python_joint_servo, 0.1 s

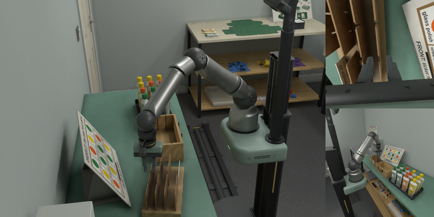R joints -18 44 27 80 -21 62 -30, 538 344 122, -1 0 -100, 98 -20 -1, 24. Torso joints 502. Base. Camera 582 1542 1032, -8 -88 -47, -99 11 -4
arm.servo_j([-0.308, 0.761, 0.476, 1.391, -0.363, 1.084, -0.528])
arm.gripper.move(0.024)
torso.move(0.502)
base.move(0.000, 0.000, 0.000)

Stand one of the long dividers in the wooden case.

arm.servo_j([-0.316, 0.783, 0.465, 1.410, -0.373, 1.040, -0.512])
